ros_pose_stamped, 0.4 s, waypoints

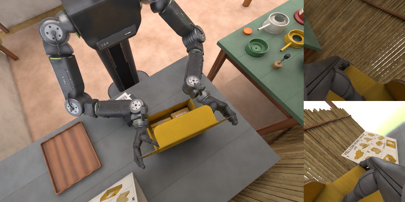R 639 -126 196, 97 25 0, 25 -97 0, 81, tips 13 -10 103, 17 90 104, 4 90 105, -11 90 102, -24 87 86. L 676 171 196, 87 -49 0, -49 -87 0, 81, tips 12 10 103, 17 -88 105, 3 -89 105, -10 -90 102, -23 -87 86. Base. Camera 683 -113 800, -35 15 -92, 51 86 -6
right_pose: {position: {x: 0.6390, y: -0.1259, z: 0.1965}, orientation: {x: -0.703, y: -0.089, z: -0.700, w: 0.089}}
right_gripper: {position: 0.0806}
right_thumb: {thumb_x: 0.0132, thumb_y: -0.0103, thumb_z: 0.1030}
right_index: {index_x: 0.0175, index_y: 0.0897, index_z: 0.1040}
right_middle: {middle_x: 0.0037, middle_y: 0.0898, middle_z: 0.1051}
right_ring: {ring_x: -0.0107, ring_y: 0.0903, ring_z: 0.1022}
right_little: {little_x: -0.0235, little_y: 0.0868, little_z: 0.0863}
left_pose: {position: {x: 0.6761, y: 0.1708, z: 0.1964}, orientation: {x: 0.684, y: -0.178, z: 0.684, w: 0.178}}
left_gripper: {position: 0.0806}
left_thumb: {thumb_x: 0.0122, thumb_y: 0.0103, thumb_z: 0.1033}
left_index: {index_x: 0.0175, index_y: -0.0878, index_z: 0.1046}
left_middle: {middle_x: 0.0034, middle_y: -0.0893, middle_z: 0.1051}
left_ring: {ring_x: -0.0105, ring_y: -0.0900, ring_z: 0.1020}
left_little: {little_x: -0.0234, little_y: -0.0870, little_z: 0.0862}
base: {forward: 0.0000, left: 0.0000, turn_left: 0.000}

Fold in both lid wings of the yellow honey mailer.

right_pose: {position: {x: 0.6029, y: -0.1092, z: 0.1944}, orientation: {x: -0.706, y: -0.073, z: -0.701, w: 0.073}}
right_gripper: {position: 0.0803}
right_index: {index_x: 0.0175, index_y: 0.0888, index_z: 0.1043}
right_middle: {middle_x: 0.0037, middle_y: 0.0893, middle_z: 0.1058}
right_ring: {ring_x: -0.0106, ring_y: 0.0895, ring_z: 0.1022}
right_little: {little_x: -0.0237, little_y: 0.0875, little_z: 0.0866}
left_pose: {position: {x: 0.6371, y: 0.1621, z: 0.1954}, orientation: {x: 0.689, y: -0.161, z: 0.687, w: 0.162}}
left_thumb: {thumb_x: 0.0122, thumb_y: 0.0104, thumb_z: 0.1036}
left_index: {index_x: 0.0175, index_y: -0.0890, index_z: 0.1040}
left_middle: {middle_x: 0.0034, middle_y: -0.0895, middle_z: 0.1051}
left_ring: {ring_x: -0.0101, ring_y: -0.0900, ring_z: 0.1020}
left_little: {little_x: -0.0236, little_y: -0.0879, little_z: 0.0861}
